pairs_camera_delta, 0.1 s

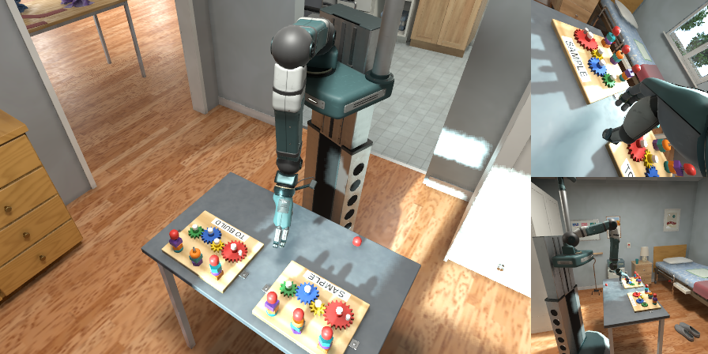R 50 185 1172, -9 73 68, -16 66 -74, 52, tips 15 13 125, 22 80 126, 4 80 126. Base. Camera 1020, -2 -74 -67

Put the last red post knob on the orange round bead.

position x=+57 y=+2 z=+11 rotation rx=+0.2 ry=-7.5 rz=-5.2 grip=+1 thumb thumb_x=+0 thumb_y=+0 thumb_z=+0 index index_x=+0 index_y=+1 index_z=-1 middle middle_x=+0 middle_y=+1 middle_z=+0 | base forward=+0 left=+0 turn_left=+0.0
